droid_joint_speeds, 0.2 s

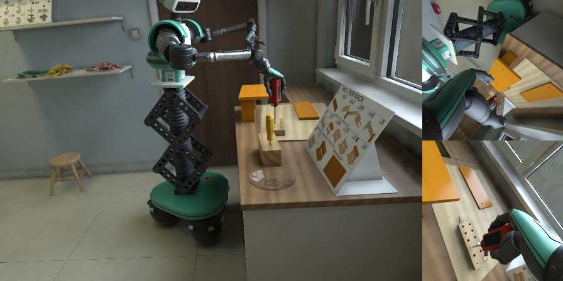R joints 68 67 -72 99 83 -49 -7, 532 -259 939, 0 0 -100, 80 59 1, 33, tips -2 21 122, 22 65 124, 6 72 125, -12 78 122, -27 68 109. L joints 53 82 -40 92 -49 90 0, 458 345 1090, 61 -65 -44, 76 35 54, 88, tips 15 5 124, 24 -98 125, 6 -98 125, -10 -40 66, -21 -39 60. Torso joints 295. Base. Camera 504 -1766 1291, -18 92 -36, 98 16 -9

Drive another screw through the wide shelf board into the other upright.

[0.00, 0.02, 0.00, 0.02, 0.00, 0.00, 0.01, 0.81, 0.000, 0.000, 0.000, 0.000, 0.000, 0.000, 0.000, 0.000, 0.000, 0.000, 0.000, 0.000, 0.000, 0.000, 0.000, 0.00, 0.01, 0.00, 0.01, 0.01, 0.00, 0.00, 0.08, 0.000, 0.000, 0.000, 0.000, 0.000, 0.000, 0.000, 0.000, 0.000, 0.000, 0.000, 0.000, 0.000, 0.000, 0.000, 0.000, 0.000, 0.000, 0.00]
